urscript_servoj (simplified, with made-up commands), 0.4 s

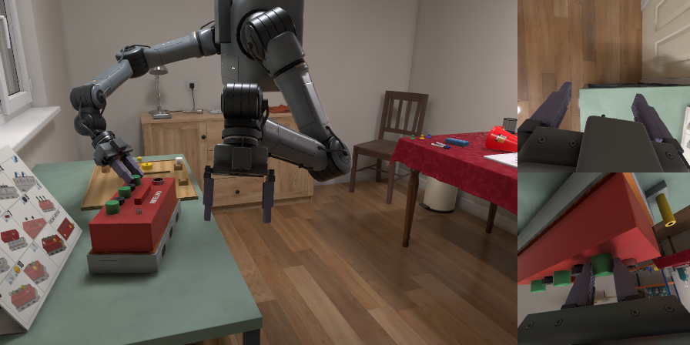R joints 77 13 -103 76 -55 37 23, 396 75 149, -52 53 -67, -71 -70 0, 30. L joints -25 17 41 134 46 -107 9, 220 596 227, 16 41 -90, 98 -19 9, 94. Torso joints 577. Base. Camera 380 1214 511, -29 -91 -31, -95 30 1
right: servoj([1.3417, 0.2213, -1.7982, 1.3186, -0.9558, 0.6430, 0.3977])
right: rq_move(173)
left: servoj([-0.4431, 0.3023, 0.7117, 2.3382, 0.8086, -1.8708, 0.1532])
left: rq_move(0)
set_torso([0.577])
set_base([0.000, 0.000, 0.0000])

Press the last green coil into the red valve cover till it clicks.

right: servoj([1.3511, 0.2273, -1.7922, 1.3391, -0.9642, 0.6145, 0.4176])
right: rq_move(255)
left: servoj([-0.4435, 0.3030, 0.7102, 2.3387, 0.8083, -1.8710, 0.1553])
set_base([0.000, 0.000, -0.0002])
